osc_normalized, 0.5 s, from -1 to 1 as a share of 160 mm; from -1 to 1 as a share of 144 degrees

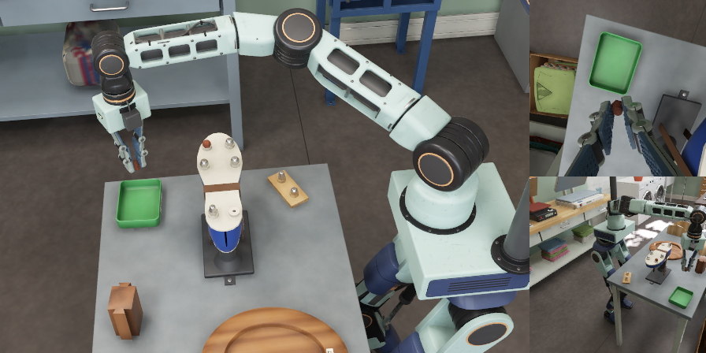R 636 -211 199, -1 1 -100, -87 -49 0, 15. Base. Camera 447 863 1267, -6 -68 -73, -99 10 -2

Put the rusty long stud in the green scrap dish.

[0.083, -0.072, -0.440, 0.001, 0.001, -0.032, 0.86, 0.000, 0.000, 0.000]
